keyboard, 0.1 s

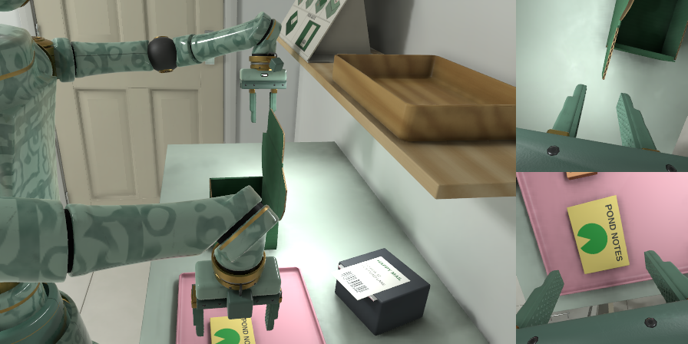R -18 488 490, -3 98 21, 99 0 14, 93. L 24 360 1064, 3 98 -19, -99 0 -14, 36. Base. Camera 1366, 1 43 90, 100 -3 0

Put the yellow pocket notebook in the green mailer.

R> a1 f10 w8
